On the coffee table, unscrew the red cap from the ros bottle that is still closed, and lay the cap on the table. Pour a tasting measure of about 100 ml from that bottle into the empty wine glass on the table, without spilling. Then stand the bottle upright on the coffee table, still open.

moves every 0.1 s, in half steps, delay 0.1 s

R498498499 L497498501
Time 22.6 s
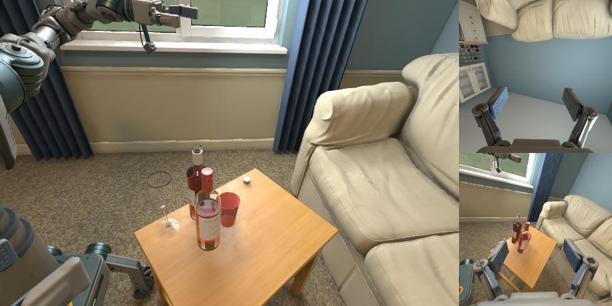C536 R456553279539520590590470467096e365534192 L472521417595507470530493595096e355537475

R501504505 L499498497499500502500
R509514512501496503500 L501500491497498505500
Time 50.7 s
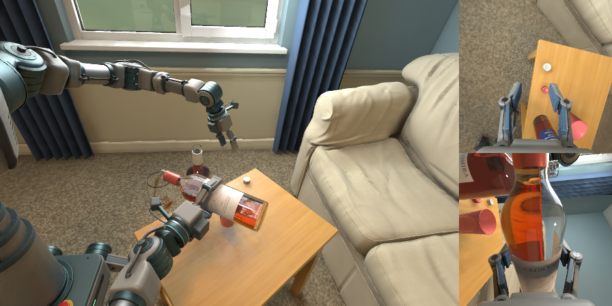C536 R492612358554501584504400498072e445592236 L502629440533594507570480431052e408574464

hold
hold
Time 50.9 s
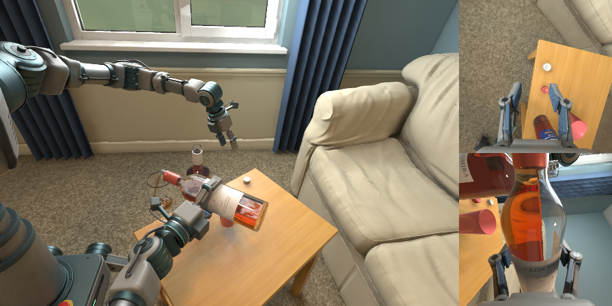C536 R492612358554501584504400498072e445592236 L502629440533594507570480431052e408574464

hold
hold
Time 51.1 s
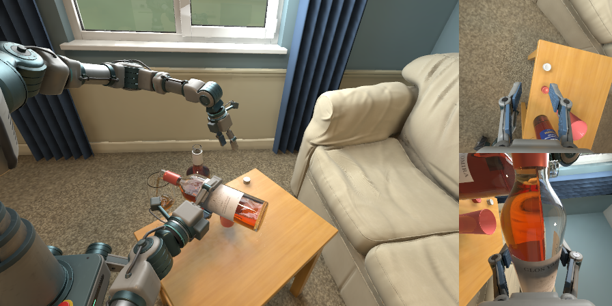C536 R492612358554501584504400498072e445592236 L502629440533594507570480431052e408574464

hold
hold
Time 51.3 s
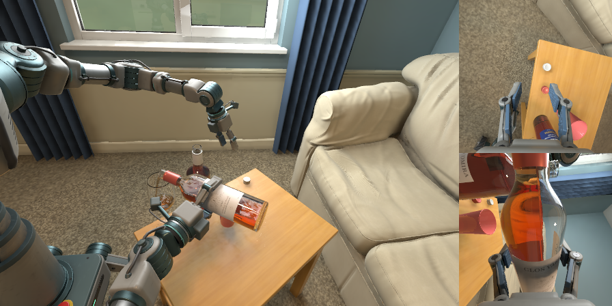C536 R492612358554501584504400498072e445592236 L502629440533594507570480431052e408574464

hold
hold
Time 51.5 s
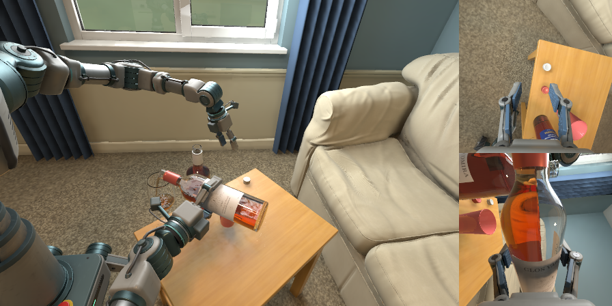C536 R492612358554501584504400498072e445592236 L502629440533594507570480431052e408574464

hold
hold
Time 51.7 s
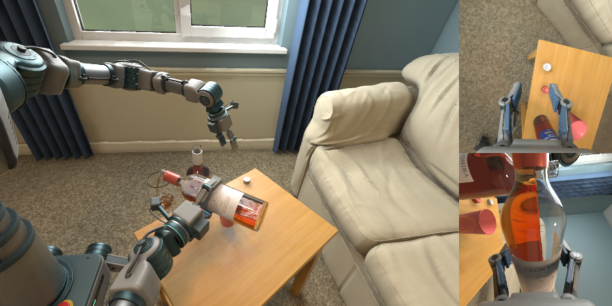C536 R492612358554501584504400498072e445592236 L502629440533594507570480431052e408574464

hold
hold
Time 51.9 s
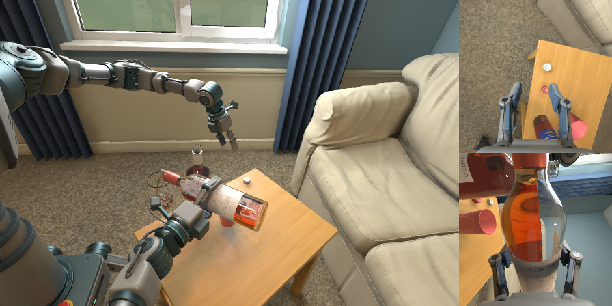C536 R492612358554501584504400498072e445592236 L502629440533594507570480431052e408574464

hold
R498492496
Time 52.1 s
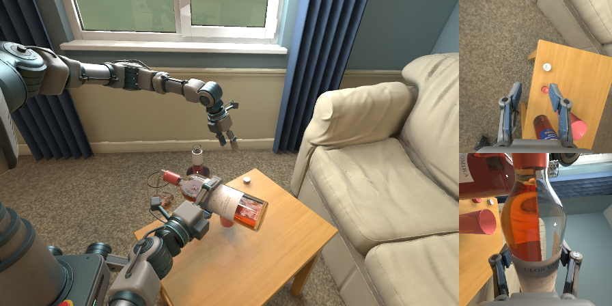C536 R492612358554501584504400498072e445592236 L502629440533594507570480431052e408574464

hold
hold
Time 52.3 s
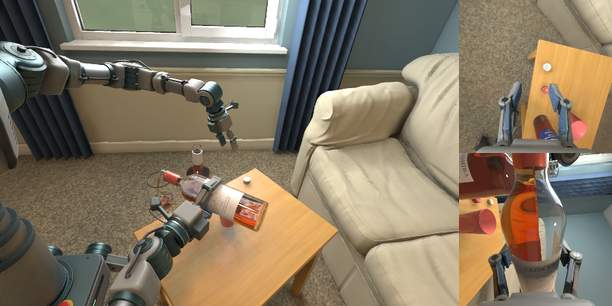C536 R492612357554501584504400498072e445592236 L502629440533594507570480431052e408574464

hold
hold
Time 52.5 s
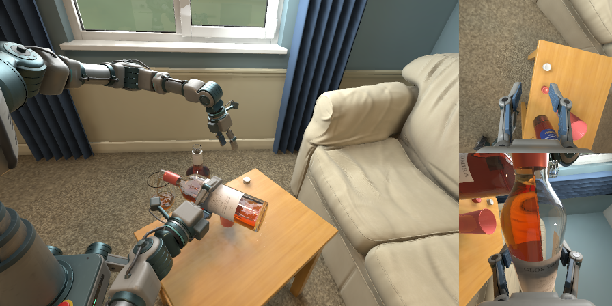C536 R492612357554501584504400498072e445592236 L502629440533594507570480431052e408574464

hold
hold
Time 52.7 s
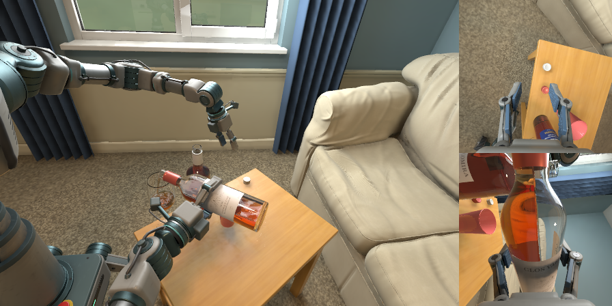C536 R492612357554501584504400498072e445592236 L502629440533594507570480431052e408574464

hold
R498492499
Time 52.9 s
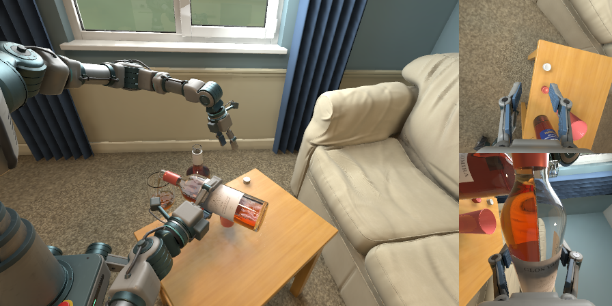C536 R492612357554501584504400498072e445592236 L502629440533594507570480431052e408574464

hold
hold
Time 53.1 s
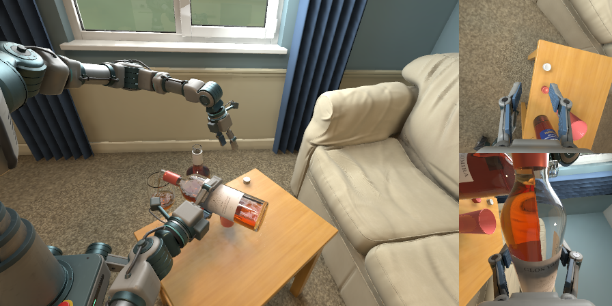C536 R492612357554501584504400498072e445592236 L502629440533594507570480431052e408574464

hold
hold
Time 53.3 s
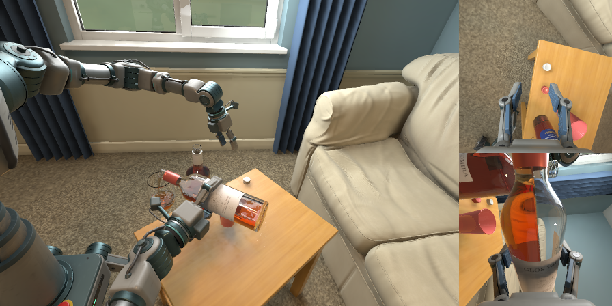C536 R492612357554501584504400498072e445592236 L502629440533594507570480431052e408574464

hold
hold
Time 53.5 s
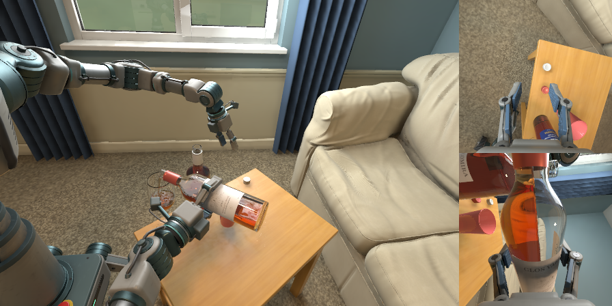C536 R492612357554501584504400498072e445592236 L502629440533594507570480431052e408574464

hold
hold
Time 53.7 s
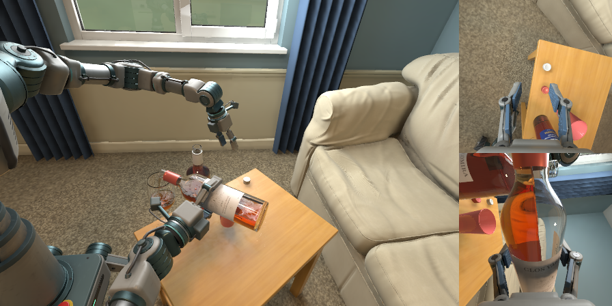C536 R492612357554501584504400498072e445592236 L502629440533594507570480431052e408574464

R497500498501500503500
R496508500504500509500
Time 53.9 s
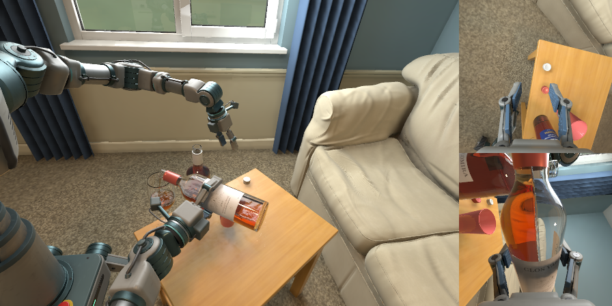C536 R492612357554501584505400498072e445592236 L502629440533594507570480431052e408574464

R493516500509500517500
R493522500511500521500
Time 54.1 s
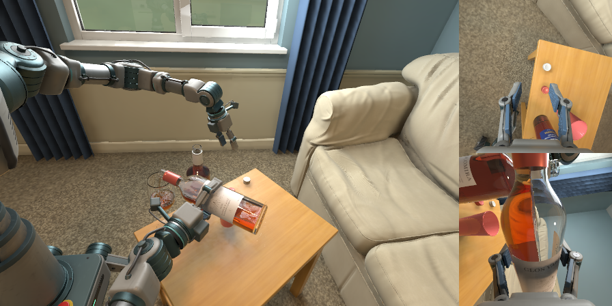C536 R491614358554502584510401496072e444593236 L502629440533594507570480431052e408574464

R494528499512500526500
R498526499515500530500
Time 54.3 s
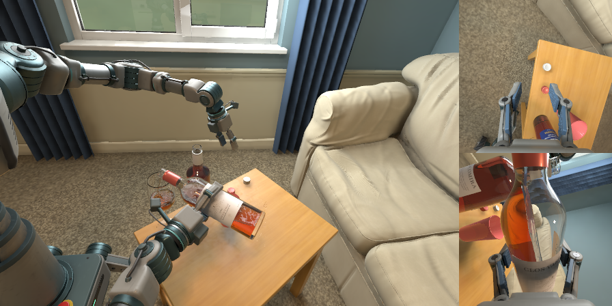C536 R491618358554503584520402491072e442596236 L502629440533594507570480431052e408574464

R503522495515500533500
R510518492514500532500
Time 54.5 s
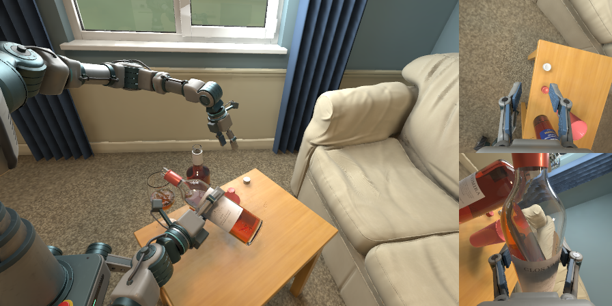C536 R491621358553505585533407485072e440599237 L502629440533594507570480431052e408574464

R512514491513500529500
R512512491515500530500
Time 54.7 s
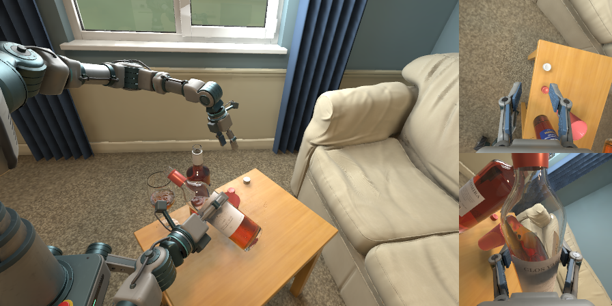C536 R492624357552507585545413480072e438601237 L502629440533594507570480431052e408574464

R510508492515502530500
R509504493514502532500
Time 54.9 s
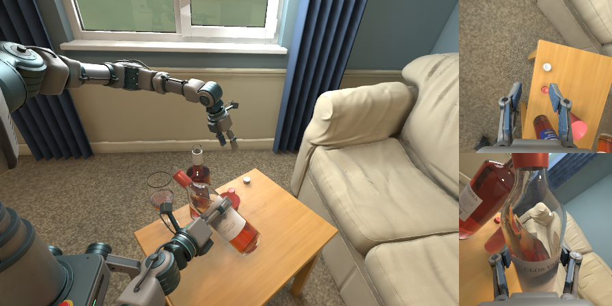C536 R494626356551508586556421475072e436604237 L502629440533594507570480431052e408574464

R506500494515500530500
R505496496515500530500
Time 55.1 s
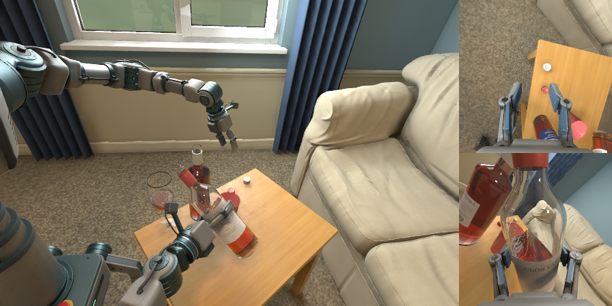C536 R495627356550510586565430470072e435604238 L502629440533594507570480431052e408574464

R504498498515500530500
R507496497513500529500
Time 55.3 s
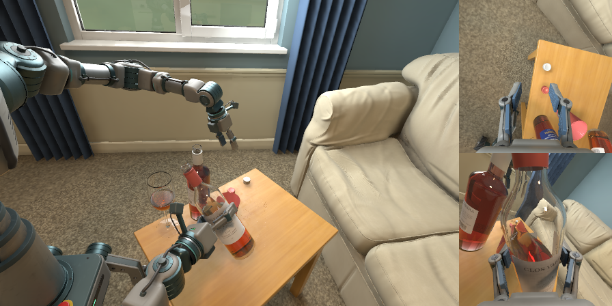C536 R496627356549511587574441466072e435605238 L502629440533594507570480431052e408575464

R504498498512500531500
R505496496514502532500
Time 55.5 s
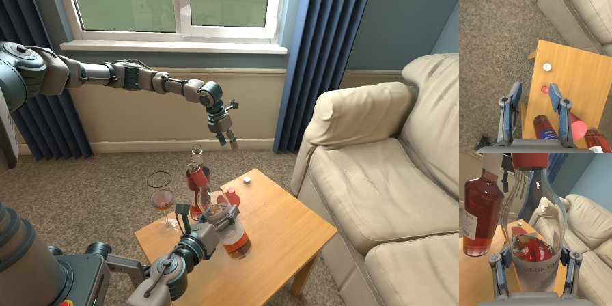C536 R497628356547512587580453464072e435605238 L502629440533594507570480431052e408575464

R505496496515500530500
R505496496516500531500
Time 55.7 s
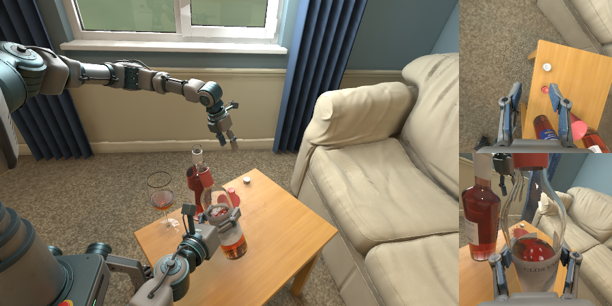C536 R497629355546513588585466461072e436604238 L502629440533594507570480431052e408574464

R504498498515500530500
R502502497513500529500
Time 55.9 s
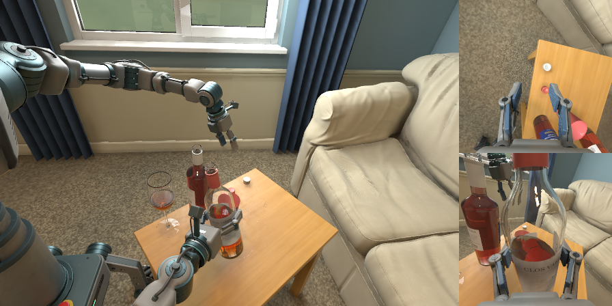C536 R498629355544513589589479459072e435605238 L502629440533594507570480431052e408574464

R504516498511502525500
R502530497508502519500
